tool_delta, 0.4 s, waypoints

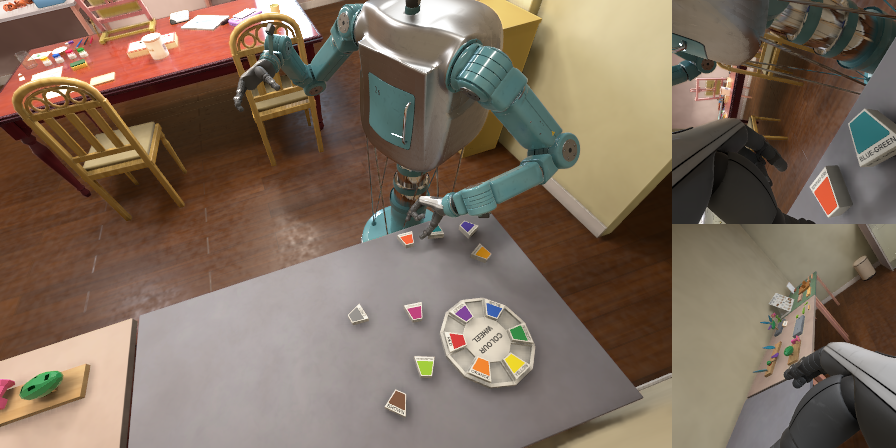R -272 460 825, 29 14 -95, -94 19 -27, 96, tips 15 -12 123, 21 106 124, 4 106 125. L 152 786 578, -49 84 -22, 41 0 -91, 39, tips 15 -10 124, 16 -84 125, 6 -44 75. Base. Camera 867, -9 79 61, 99 11 0

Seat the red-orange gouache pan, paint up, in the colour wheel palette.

R500500500 L521499512512484517501t500500500i500500500m500500500 B500500500
